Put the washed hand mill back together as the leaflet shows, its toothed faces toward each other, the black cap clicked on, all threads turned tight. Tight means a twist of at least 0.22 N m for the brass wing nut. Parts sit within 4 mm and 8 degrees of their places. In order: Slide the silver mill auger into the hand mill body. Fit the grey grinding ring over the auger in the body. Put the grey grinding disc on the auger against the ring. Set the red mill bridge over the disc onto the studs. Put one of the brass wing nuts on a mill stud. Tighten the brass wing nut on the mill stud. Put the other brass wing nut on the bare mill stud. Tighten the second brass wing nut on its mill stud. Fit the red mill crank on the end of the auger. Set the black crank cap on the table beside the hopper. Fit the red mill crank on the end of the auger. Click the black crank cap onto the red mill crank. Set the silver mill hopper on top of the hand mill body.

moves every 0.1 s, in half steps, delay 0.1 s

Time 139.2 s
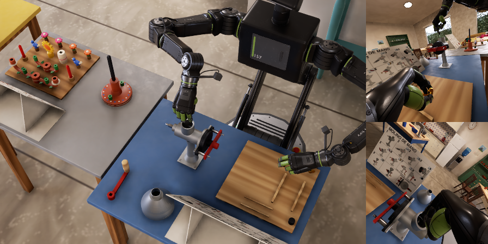C553 R497853519504600497464498407000t521544580i517548625m506544574r490540567l478538560e469825610 L586898497450581531585538537006t515465624i523443625m506446625r490457556l478458551e688841529

L446476521549450501500
L444476520551452499500
L446476521554454495500
L448478519556456494500
L448480517556460494500e437436475
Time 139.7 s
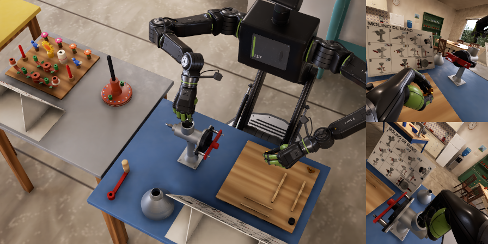C553 R497853519504600497464498407000t521544580i517548625m506544574r490540567l478538560e469825610 L569891503433563539553504585006t515465624i523443625m506446625r490457556l478458551e678826523

L450482518558462492500e437448479
L454482516556466492500e436448483
L461482515550472493500e439448489
L465484514544476494500t499493497i500503498m500505497e442454494
L469488513540482495500t499494498e450462497
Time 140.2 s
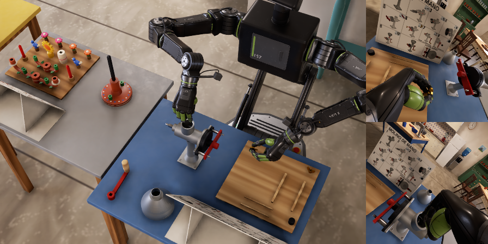C553 R497853519504600496464498407000t521544580i517548625m506544574r490540567l478538560e469824610 L558886506424548544526461588006t515465624i523443625m506446625r490457556l478458551e665815519

L476490510533486496500t499495498i500502499m500504498e460474497
L481490507529488495500e474488497
L480490509527488495500t499494498e489510492
L480492511531488495500e500534486
L474488512544484494500e504556478
